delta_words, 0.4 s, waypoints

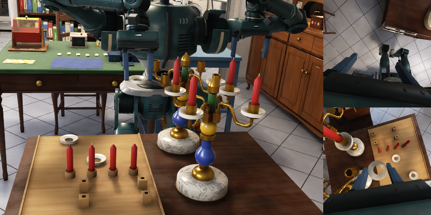R -44 290 975, 8 91 -41, -98 1 -18, 53. L 339 290 1342, 0 100 0, -98 0 -18, 110. Base. Camera 543, 2 36 93, 100 -7 0

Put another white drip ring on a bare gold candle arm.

R right 53 up 52 tipaway 1 tipright 1 close 10 L right 0 B500500500
